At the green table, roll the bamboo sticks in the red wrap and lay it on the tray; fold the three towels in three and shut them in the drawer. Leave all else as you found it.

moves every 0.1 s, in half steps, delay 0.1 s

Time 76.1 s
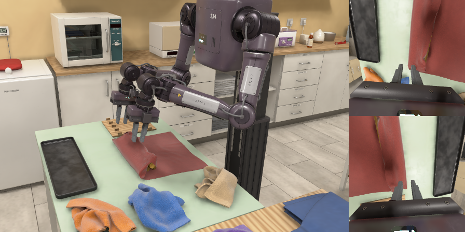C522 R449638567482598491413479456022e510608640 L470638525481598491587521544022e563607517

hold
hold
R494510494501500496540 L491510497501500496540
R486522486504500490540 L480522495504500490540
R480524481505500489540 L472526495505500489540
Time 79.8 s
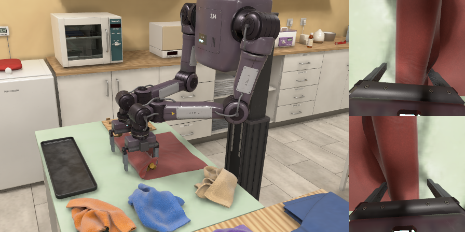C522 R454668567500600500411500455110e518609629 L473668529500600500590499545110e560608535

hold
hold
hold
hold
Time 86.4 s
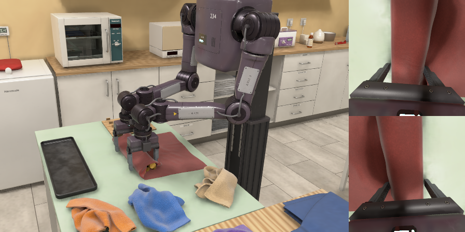C522 R456668568500600500411500455092e520609630 L475668530500600500590500545092e562608535

R501500501500500500497 L501500501
L501498501500500500497
R503498500501500501497
L500498500500500500497
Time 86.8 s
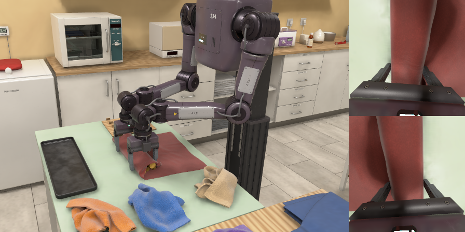C522 R456668568500600500411500455086e520609630 L475668530501600500590500545086e562608535

R501498501500500500497
L503500500501500501497
R503500500500500500497
L501498501499500501497
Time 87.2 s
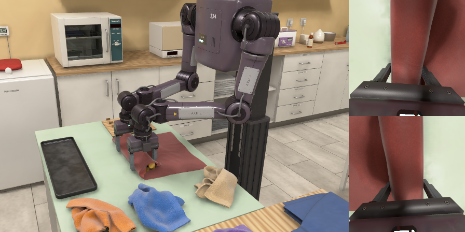C522 R456668568500600500411500455080e519609630 L475669530500600501590500545080e562608535

R501498501499500501497
hold
hold
R500498500500500500500
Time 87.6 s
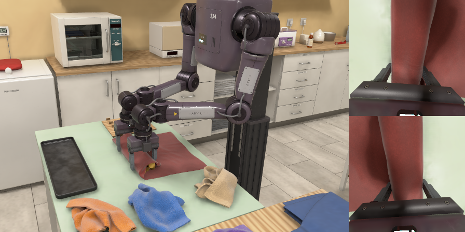C522 R456668568500600500411500455079e520609630 L475668530500600500590500544079e562608535

hold
hold
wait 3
R500494500495500511500 L500494500496500510500
R499488499489500520500 L499488499489500520500e526504505
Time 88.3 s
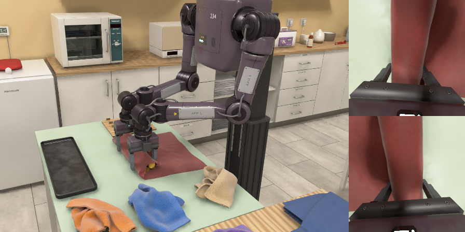C522 R456668568500600500411500455079e520609630 L475668530500600500590500545079e562608535

R499486499488500524500 L499486499488500524500
R499486499488500524500 L497484497488500524500
R499486499488500524500 L499486499488500524500
R497486497488500524500e529498525 L497488497488500524500
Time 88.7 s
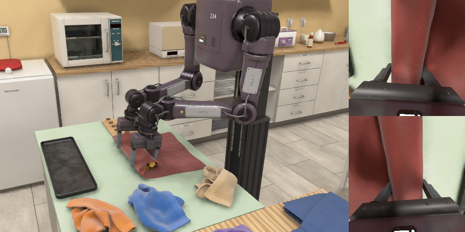C522 R455666567483598491412481456079e525609637 L474666529483598492588519544079e570609536

R499486499488500524500e530496523 L499486499488500524500
R500486500488500524500e527496526 L500486500486500526500
R500488500489500526500e525494529 L500488500486500526500
R500488500489500526500e525494529 L500488500488500524500
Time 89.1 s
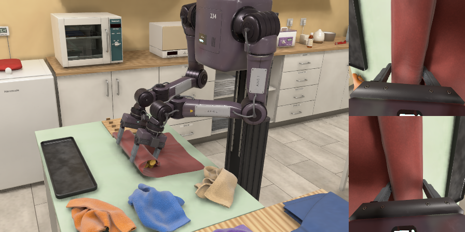C522 R454664567466592482418461459079e532609643 L473664529465592483583539541079e579609537

R500488500488500524500e523492528 L500488500488500524500
R501488501488500524500 L500488500488500524500
R501488501488500524500 L503488500488500524500
R503490500489500523500 L503490500489500523500
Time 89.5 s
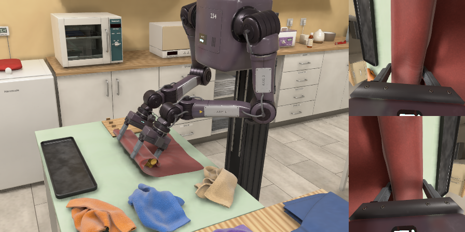C522 R454661567449582475427443463079e537607650 L473661529449582474573557536079e587608538

R503494500492500514500 L503494500493500516500
R501496501497500506500
hold
L500498500
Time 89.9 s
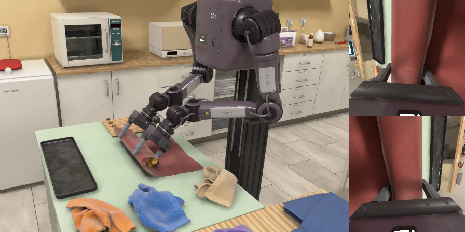C522 R454660567440574470433433467079e539606653 L473660529440574470566567533079e592607537

hold
hold
hold
R496502499505500489500 L496502496507498487500
R489506495512500476500 L490506493512498476500
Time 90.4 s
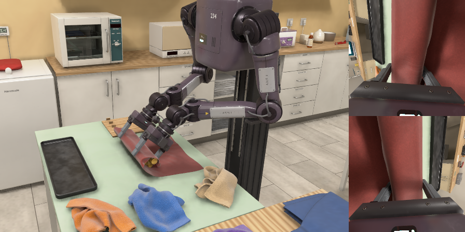C522 R454660567440574470433433467079e539606653 L473660529440574470567567533079e591607537

R483508492514500471500 L483506492514500471500
R486512492514500471497 L486512492514500471497
R487512493514500471500 L489512495515500473500
R491510495516500471500 L490510496516500471500
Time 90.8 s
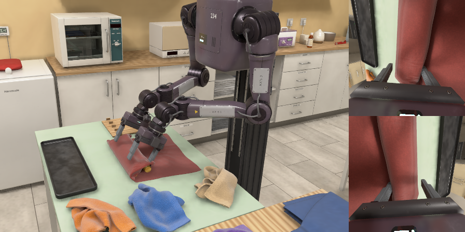C522 R451662565456587478422451461077e532608645 L469662527456587478578549539077e580609538

R491510495515500473496 L491510495515500470497
R489510495513500471497 L491512495513500471500
R491512495514500471500 L491512495514500471497
R501500501499500501497 L501500501499500501500
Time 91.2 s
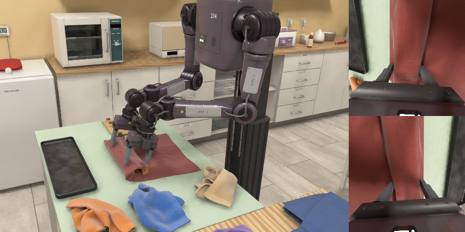C522 R448664564476596488414473457072e523609634 L467664526476596488586527543072e567609536

L506504503493500513497
R507502504497500506497
L504500501500500500497
R500500500500500500497
